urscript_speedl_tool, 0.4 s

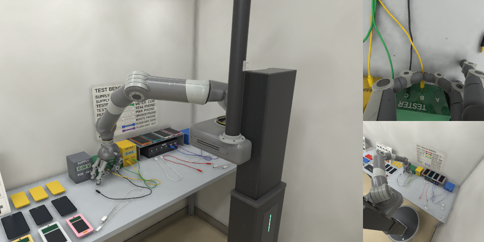R -380 690 1261, 0 100 7, -68 6 -73, 0, tips 0 -13 158, 30 96 176, 0 7 161, -30 95 176. Base. Camera 721, 0 30 96, 100 -1 0

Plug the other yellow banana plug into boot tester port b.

speedl(in_tool([-0.004, -0.001, 0.004, 0.00, 0.00, 0.00]), a=5)
rq_move(254)
set_thumb([0.000, 0.000, 0.000])
set_index([0.000, 0.000, 0.000])
set_middle([0.000, 0.000, 0.000])
set_ring([0.000, 0.000, 0.000])
set_base([0.000, 0.000, 0.000])
